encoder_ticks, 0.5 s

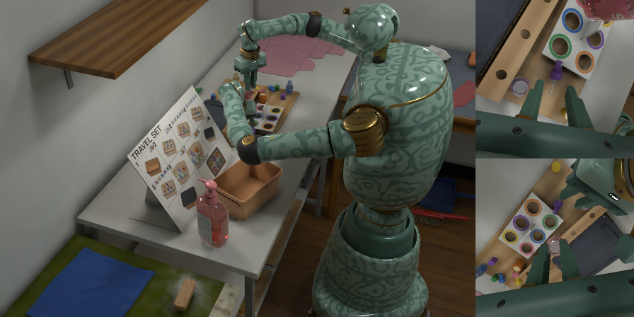R joints 107 24 -84 85 137 -122 137, 550 -102 987, -1 1 -100, 54 84 0, 16. L joints 84 16 -75 80 -115 88 142, 536 -33 866, -10 -48 -87, -93 -28 26, 32. Torso joints 241. Base. Camera 5 1346 1898, 30 -72 -63, -93 -37 -2
3269,2318,1095,3014,3606,658,3601,16,3000,2231,1193,2953,734,3053,3668,32,241,0,0,2048

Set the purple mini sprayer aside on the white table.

3270,2318,1095,3014,3606,658,3602,0,2951,2183,1177,2909,708,2996,3679,32,241,0,0,2048
